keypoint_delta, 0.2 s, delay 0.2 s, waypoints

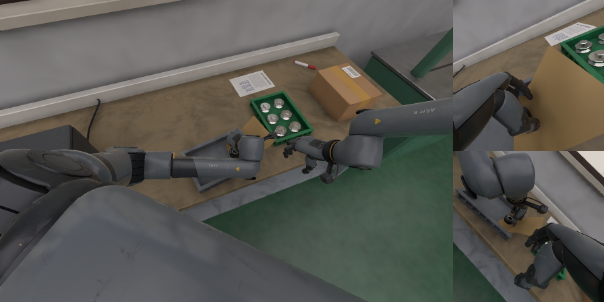R 236 576 302, -1 100 1, -56 -1 83, 60, tips 17 8 124, 27 85 125, 6 85 125, -16 85 121. L 64 681 430, 18 97 13, 58 0 -81, 24, tips 17 -18 123, 26 -74 124, 6 -44 75, -13 -41 67. Camera 1544, 0 86 51, 100 0 0

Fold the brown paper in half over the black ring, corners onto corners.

R500500500498500504503500496t500500500i500500500m500500500r500500500 L503514502502499497497499504t500500500i500501500m500500500r500501499
